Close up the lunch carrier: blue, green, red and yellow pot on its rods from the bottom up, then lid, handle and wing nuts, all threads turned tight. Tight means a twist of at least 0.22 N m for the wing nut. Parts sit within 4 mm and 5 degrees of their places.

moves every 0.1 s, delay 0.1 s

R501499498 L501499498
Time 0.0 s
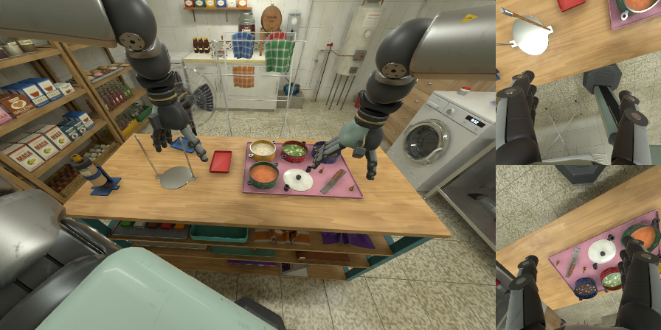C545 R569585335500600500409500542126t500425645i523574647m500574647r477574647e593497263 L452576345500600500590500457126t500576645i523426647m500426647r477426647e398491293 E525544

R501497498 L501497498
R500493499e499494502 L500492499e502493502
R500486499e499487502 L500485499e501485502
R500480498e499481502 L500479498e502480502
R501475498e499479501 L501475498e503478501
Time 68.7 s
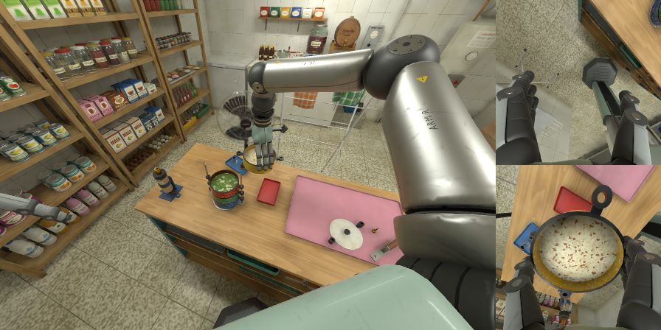C545 R510612378500600500519500402126t500422643i523571646m500577645r477571646e567521330 L388576286500600499596500526126t500576645i523426647m500426647r477426647e381490211 E484545

R448497494500506501500e451500500
R449498494501506501500e449500497
R450498495501506500500e448505495
R452501495501505500500e449510494
R464511495500504501500e461515496
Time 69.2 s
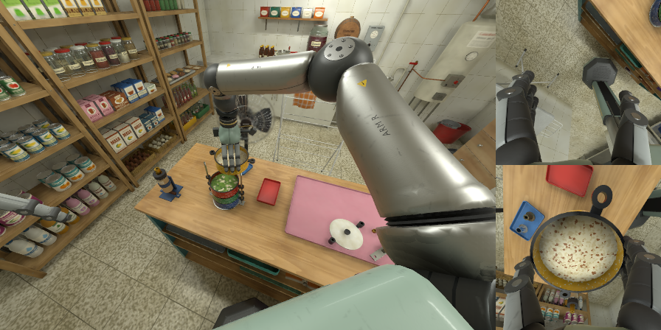C545 R481611375501600500507500400126t500422643i523571646m500577645r477571646e541521329 L388576285500600499596500526126t500576645i523426647m500426647r477426647e381490211 E484545

R478518497500503501500
R492519499
R499515499m500486505
R503508498
hold
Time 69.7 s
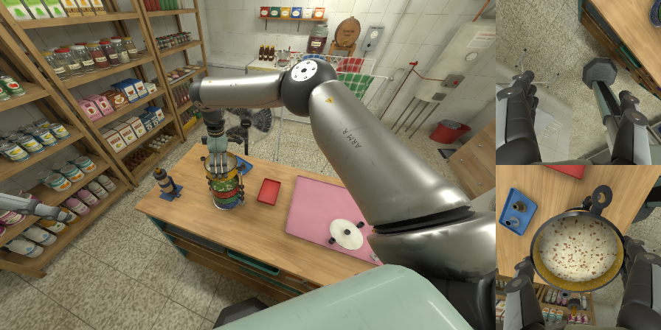C545 R472621374500600500503500400126t500422643i523571646m500577645r477571646e530528329 L389576285500600499596500526126t500576645i523426647m500426647r477426647e381490211 E484545

hold
hold
hold
hold
Ri500483504m500487505
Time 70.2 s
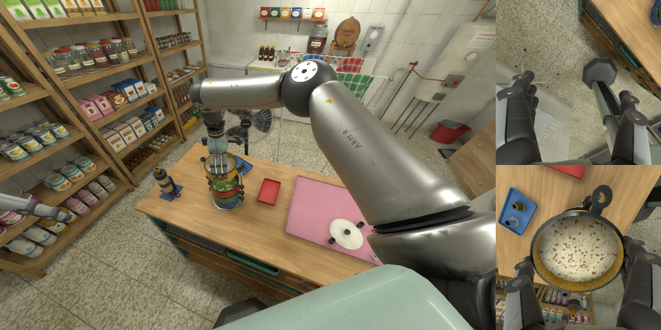C545 R472621374500600500504500400126t500422643i523571646m500577645r477571646e530529329 L388576286500600499596500526126t500576645i523426647m500426647r477426647e381490211 E484545

hold
hold
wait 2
R503497498
hold
L502499499
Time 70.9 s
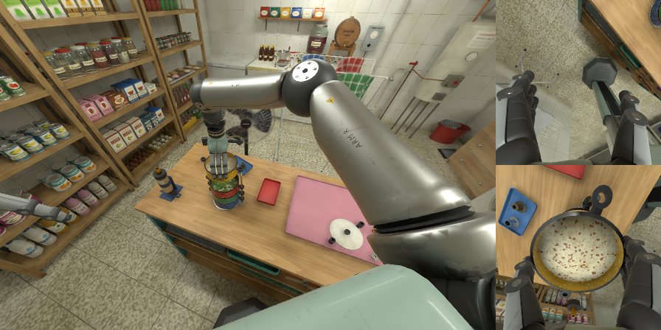C545 R472621374500600500504500400126t500422643i523571646m500577645r477571646e530529329 L388576285500600499596500526126t500576645i523426647m500426647r477426647e381490211 E484545

R502498499
hold
Rm500488504r500479505
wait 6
R502501498
R502505497501500500500
R502506497
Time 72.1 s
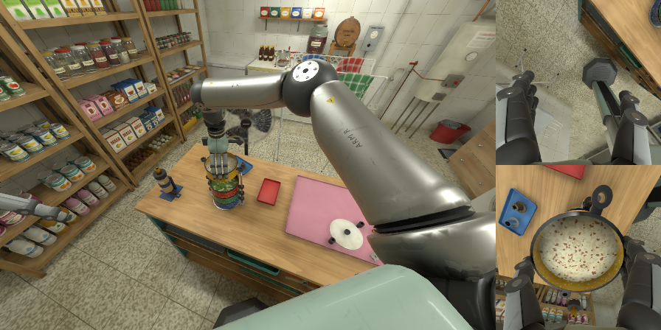C545 R472621374500600500504500400126t500422643i523571646m500577645r477571646e531529329 L388576286500600499596500526126t500576645i523426647m500426647r477426647e381490211 E484545

R502504499
R502504499
R502507498
R502515498
R502522498
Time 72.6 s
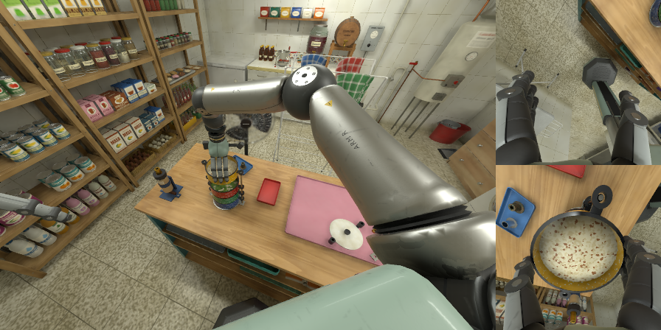C545 R472626374500600501503501400126t500422643i523571646m500577645r477571646e531531330 L388576286500600499596500526126t500576645i523426647m500426647r477426647e381490211 E484545

R502523499
R502521499t500532508m500490504r500478505
R501515499
R501508498
R502502498
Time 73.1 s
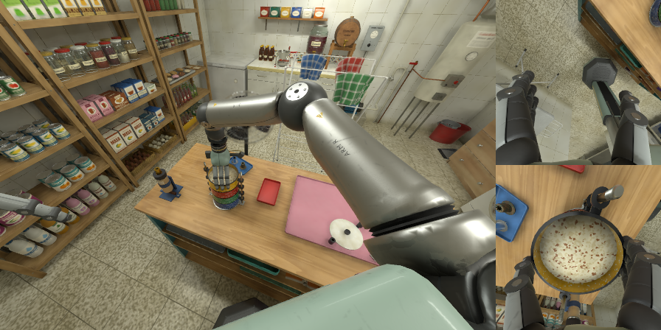C545 R472638374500600501503501400126t500422643i523571646m500577645r477571646e530539331 L388576286500600499596500526126t500576645i523426647m500426647r477426647e381490211 E484545

hold
hold
hold
R501500499t500524507i500487503m500492503r500484504
Rt500508503i500496501m500497501r500495502
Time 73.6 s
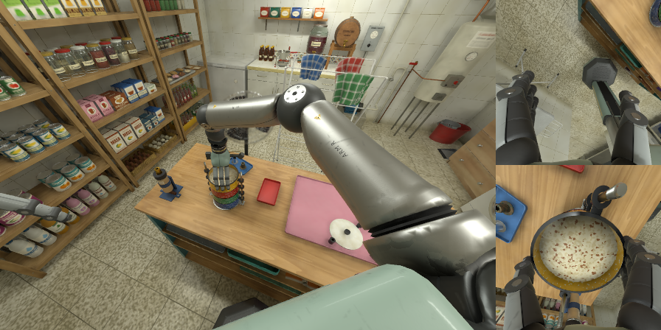C545 R473638374501600500503500400126t500422643i523571646m500577645r477571646e529539331 L388576286500600499596500526126t500576645i523426647m500426647r477426647e381490211 E484545

R501499499t500499500i500500501m500501500r500501500
R501497499i500500501
R502491499i500500501m500501499
R502484499t500500501i500501500r500501500
R501474499t500498499i500503500m500503498r500503500
R501467499t500496497i500508497m500507496r500508497
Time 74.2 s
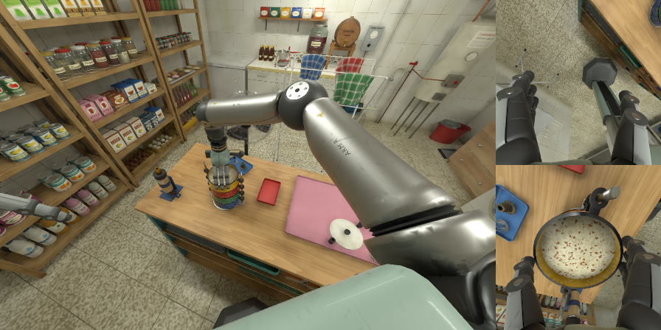C545 R473635374500600501504501400126t500420643i523573646m500579644r477573646e530537331 L388576286500600499596500526126t500576645i523426647m500426647r477426647e381490211 E484545

R502464499t500494496i500510495m500509494r500510495
R502466498t500493495i500510494m500509494r500509494
R502473499m500505496
R501482499t500497498m500502499
R501491499m500499501
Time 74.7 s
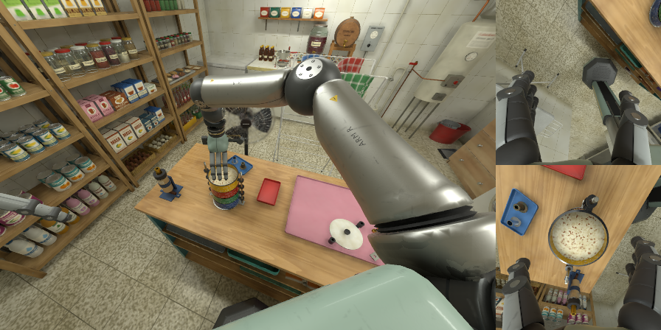C545 R473618374500600501503501400126t500414638i523585641m500589637r477584640e531528330 L388576286500600499596500526126t500576645i523426647m500426647r477426647e381490211 E484545

Rm500498502
Rm500497502
hold
hold
hold
B502503497
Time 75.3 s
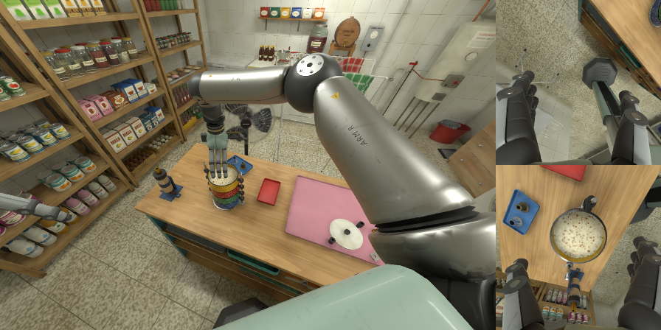C545 R472616374500600501504501400126t500412638i523586640m500586639r477586639e531527329 L388576286500600499596500526126t500576645i523426647m500426647r477426647e381490211 E484545

B507511490
B514523480
B521535470
B526543463
B531550457
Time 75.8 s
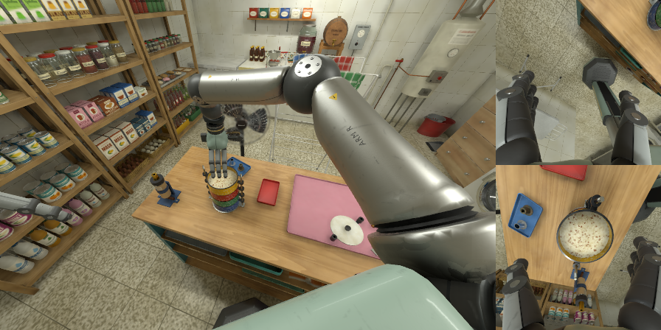C545 R471616375500600501503501400126t500412638i523586640m500586639r477586639e529527330 L388576286500600500596500526126t500576645i523426647m500426647r477426647e382490210 E484545

B532551455
B532550455
B530547457
B525540464
B520532471
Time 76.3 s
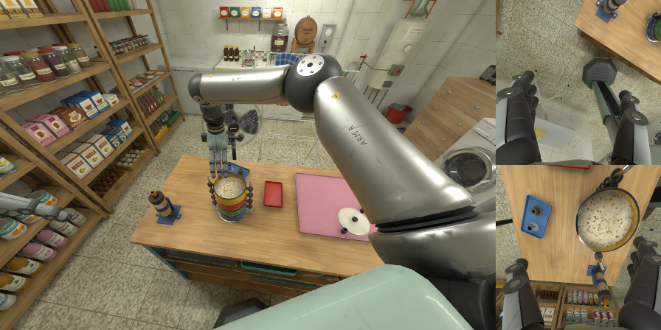C545 R473616374500600501504501400126t500412638i523586640m500586639r477586639e534527329 L389577286501600499596500526126t500576645i523426647m500426647r477426647e385490209 E484545

B513521482
B505509492
hold
hold
hold
